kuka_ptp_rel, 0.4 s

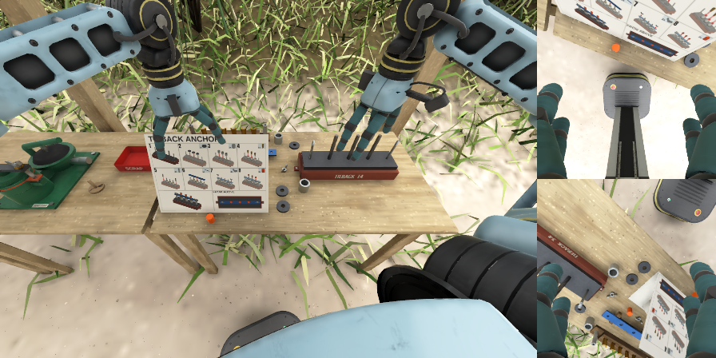R joints 140 81 -114 116 -72 109 105, 372 -357 402, 1 0 -100, -36 93 0, 112, tips 19 -66 131, 19 66 131, -19 66 131, -19 -66 131. L joints 111 8 -95 65 -71 97 -33, 515 7 388, 0 0 -100, 0 -100 0, 112, tips 19 66 131, 19 -66 131, -19 -66 131, -19 66 131. Torso joints 780. Base. Camera 125 -30 675, 59 -23 -77, -36 -93 0

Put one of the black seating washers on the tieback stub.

R: PTP_REL {A1 -1.88, A2 2.86, A3 -0.87, A4 3.74, A5 -3.07, A6 -5.46, A7 -0.51}
R: SET_thumb({thumb_x 0.0, thumb_y 3.0, thumb_z 0.0})
R: SET_index({index_x 0.0, index_y -3.0, index_z 0.0})
R: SET_middle({middle_x 0.0, middle_y -3.0, middle_z 0.0})
R: SET_ring({ring_x 0.0, ring_y 3.0, ring_z 0.0})
L: PTP_REL {A1 0.01, A2 -0.06, A3 0.00, A4 -0.07, A5 0.01, A6 0.02, A7 -0.01}
